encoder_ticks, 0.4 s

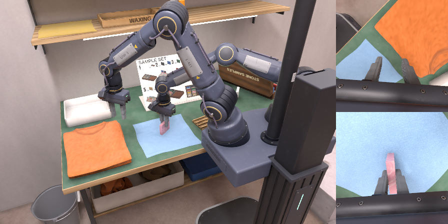R joints -50 91 15 44 -30 65 -56, 377 312 870, 0 0 -100, 81 58 0, 14. L joints 35 13 -16 98 -11 54 -91, 301 541 1032, 0 0 -100, 71 71 1, 40. Torso joints 592. Base. Camera -602 639 1614, 79 -28 -55, -36 -93 -4
1476,3084,2213,2550,1711,2787,1408,14,2451,2194,1863,3161,1922,2664,1015,40,592,0,0,2048

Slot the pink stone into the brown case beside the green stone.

1506,2938,2202,2723,1721,2763,1471,0,2451,2193,1863,3162,1921,2664,1016,40,592,0,0,2048
